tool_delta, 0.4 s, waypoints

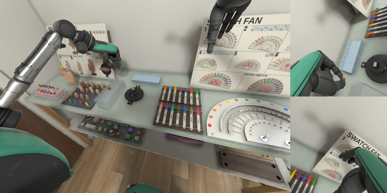R 200 145 370, 0 100 0, 41 0 91, 96, tips 15 -12 123, 21 106 124, 4 106 125, -13 107 122, -28 104 102. L -166 255 462, 1 99 16, -86 9 -51, 0, tips 15 -37 125, 16 -57 126, 7 -44 70, -10 -41 62, -22 -39 56. Camera 402, -7 71 70, 100 10 0

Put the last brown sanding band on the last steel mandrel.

R499500500500500500500 L446619496493496449500t501496499i501504499m500500501r500500500l500500501
